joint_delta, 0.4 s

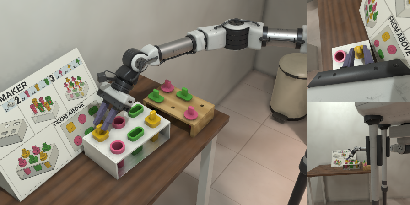R joints -45 86 -86 53 -81 48 -22, 388 786 132, -29 65 -71, 91 41 0, 26. Torso joints 630. Base. Camera -527 980 998, 71 -29 -65, -38 -92 -1

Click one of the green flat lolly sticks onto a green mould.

R628513495664493508539514 B500500500
